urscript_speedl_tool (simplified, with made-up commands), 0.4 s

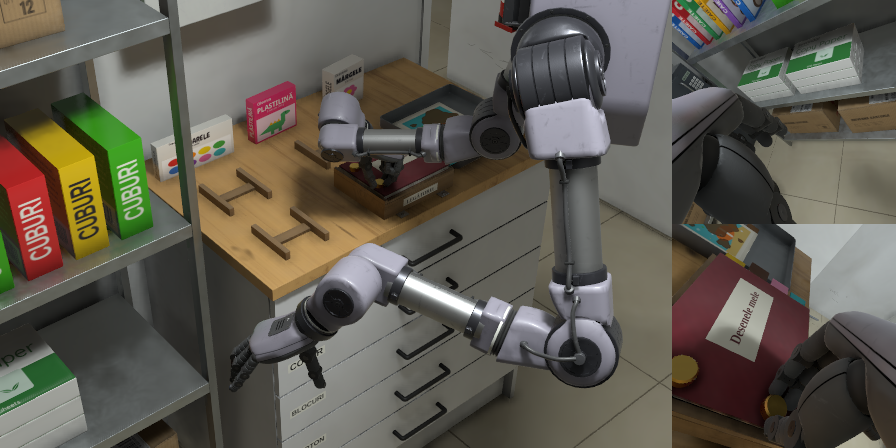R 88 1167 1743, 0 100 1, 88 -1 47, 14, tips 13 31 124, 22 62 126, 5 58 125, -12 42 56, -28 40 51. L -85 1060 1061, 0 100 0, 98 0 -22, 96, tips 15 12 123, 26 -105 124, 5 -106 125, -16 -106 122, -40 -102 103. Base. Camera 1239, 0 59 81, 100 0 0

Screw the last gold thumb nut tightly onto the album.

right: speedl(in_tool([0.001, 0.000, -0.006, 0.00, 0.00, -1.25]), a=5)
right: rq_move(207)
right: set_thumb([-0.003, -0.016, 0.002])
right: set_index([0.000, 0.013, 0.002])
right: set_middle([0.000, 0.010, 0.003])
right: set_ring([0.000, 0.000, 0.000])
right: set_little([0.000, -0.004, 0.000])
left: speedl(in_tool([0.000, 0.000, 0.000, 0.00, 0.00, 0.00]), a=5)
left: rq_move(0)
left: set_thumb([0.000, 0.000, 0.000])
left: set_index([0.000, 0.000, 0.000])
left: set_middle([0.000, 0.000, 0.000])
left: set_ring([0.000, 0.000, 0.000])
left: set_little([0.000, 0.000, 0.000])
set_base([0.000, 0.000, 0.000])
